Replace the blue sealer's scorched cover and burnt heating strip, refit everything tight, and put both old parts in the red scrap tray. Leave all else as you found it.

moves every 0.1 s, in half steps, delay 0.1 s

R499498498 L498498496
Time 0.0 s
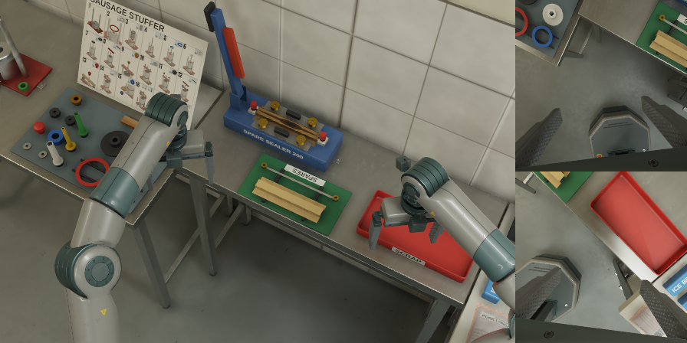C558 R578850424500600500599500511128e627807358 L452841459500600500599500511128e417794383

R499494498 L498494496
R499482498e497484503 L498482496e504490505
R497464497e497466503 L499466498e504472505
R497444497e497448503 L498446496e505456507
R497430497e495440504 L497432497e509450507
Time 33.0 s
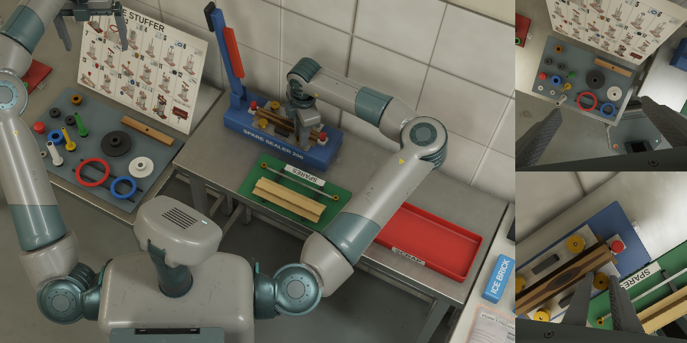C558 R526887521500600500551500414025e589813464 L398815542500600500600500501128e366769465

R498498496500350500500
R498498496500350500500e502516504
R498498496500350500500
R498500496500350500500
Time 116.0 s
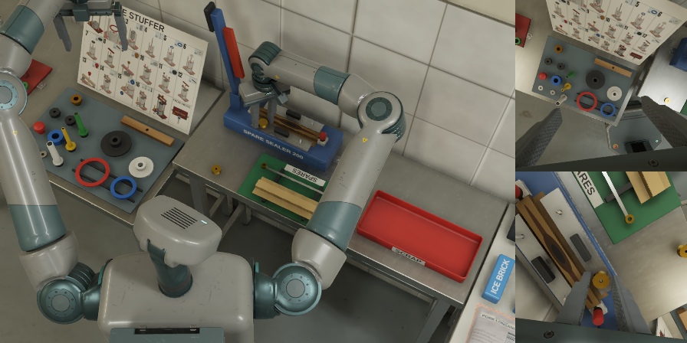C558 R499887536496600502407497463034e567809479 L398815541500600500600500501128e366769465

R501498497502492499500
R501498497501454497500
R498498496503408497500
R499498498505374496500
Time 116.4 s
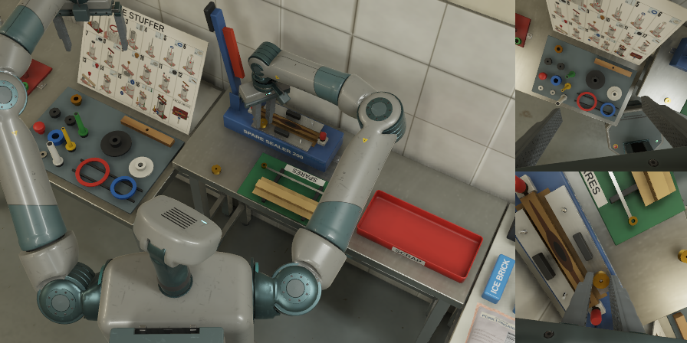C558 R499887536496600502416498446025e567810480 L398815541500600500600500501128e366769465

R499498498506358498500e502524506
R499498498506352498500
R499500498506350498500
R499500498507350497500
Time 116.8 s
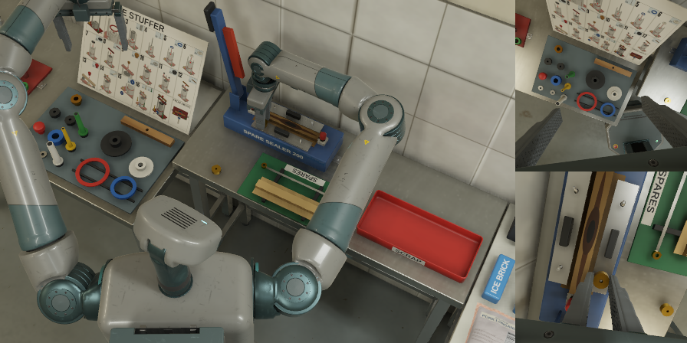C558 R499887536496600502481501402024e568814480 L398815542500600500600500501128e366769465

R499500498507350497500e502518504
R499500498507352497500
R499500498507352497500
R499500498507350497500
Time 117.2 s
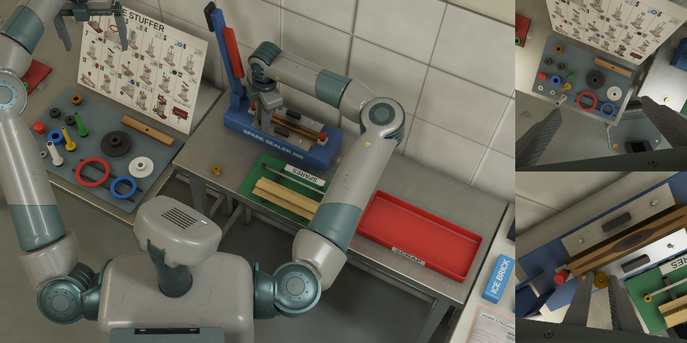C558 R499887536496600502560504420024e568816481 L398815541500600500600500501128e366769465

R499500498507350497500
R499500498507350497500e498518505
R499500498507350497500
R499500498507350497500
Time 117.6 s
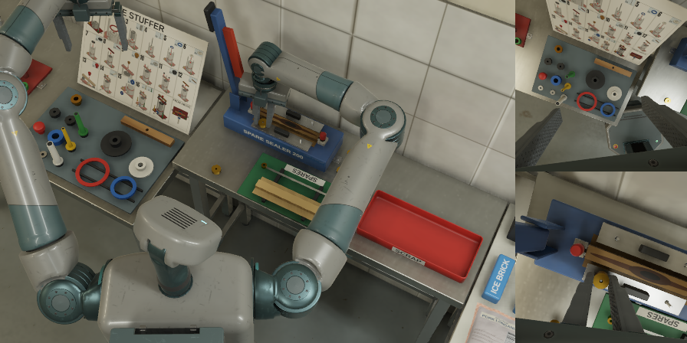C558 R499887536496600502599504491024e569819481 L398815541500600500600500501128e366769465

R499500498505366496500
R499500498502442499500e495506504
R499500498498532501510
R499500498496604502509
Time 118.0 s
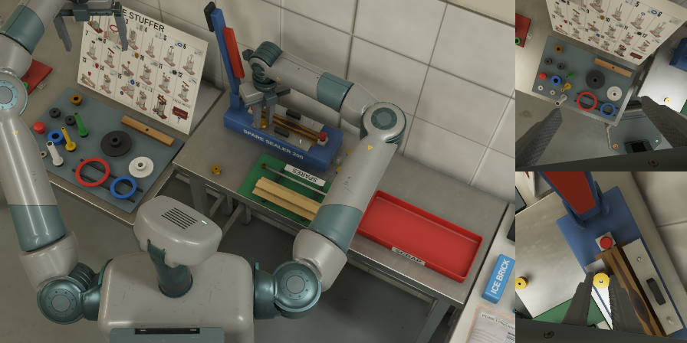C558 R500887536496600502594503534034e569820481 L398815541500600500600500501128e366769465

R499498498496636502500
R499496498494646502500e492484501
R499496498495648504500
R499498498495650504500
